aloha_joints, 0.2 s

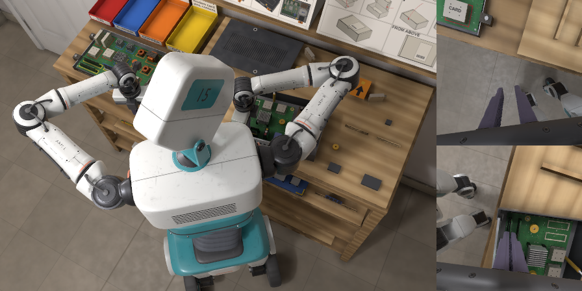R joints 94 52 -102 136 -94 83 25, 309 -180 64, 0 0 -100, 86 -52 0, 3. L joints 111 40 -113 111 -78 76 51, 421 170 107, -1 0 -100, -25 -97 0, 26. Torso joints 378. Base. Camera -433 -78 1448, 45 1 -89, -18 -98 -10
[1.943, 0.703, -1.980, 1.933, -1.354, 1.327, 0.889, 0.20, 1.644, 0.905, -1.772, 2.367, -1.642, 1.440, 0.432, 0.02, 0.378, 0.000, 0.000, 0.000]

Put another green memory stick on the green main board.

[1.943, 0.703, -1.980, 1.933, -1.354, 1.327, 0.889, 0.20, 1.618, 0.901, -1.789, 2.371, -1.680, 1.425, 0.436, 0.00, 0.378, 0.000, 0.000, 0.000]
